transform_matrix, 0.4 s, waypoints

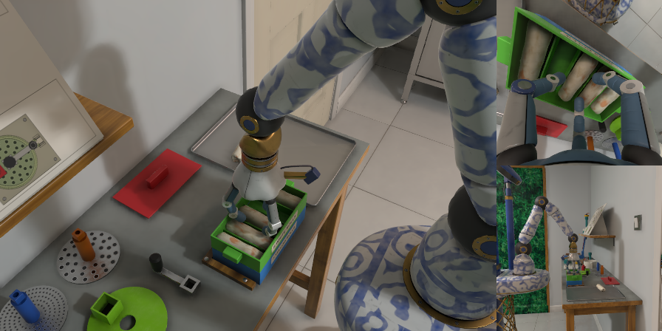R 404 39 77, 0 1 -100, 1 100 1, 47, tips 0 -32 146, 27 16 146, -27 15 146. Base. Camera 143 491 754, 37 -59 -72, -85 -52 -1
matrix: -1.000 0.006 0.001 0.404 0.006 1.000 0.009 0.039 -0.001 0.009 -1.000 0.077; gripper: 0.047; thumb: 0.000 -0.032 0.146; index: 0.027 0.016 0.146; middle: -0.027 0.015 0.146
base: 0.000 0.000 0.000

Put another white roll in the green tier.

matrix: -0.999 0.045 0.001 0.411 0.045 0.999 0.009 0.031 0.000 0.009 -1.000 0.103; gripper: 0.051; thumb: 0.000 -0.033 0.146; index: 0.029 0.017 0.147; middle: -0.029 0.017 0.147
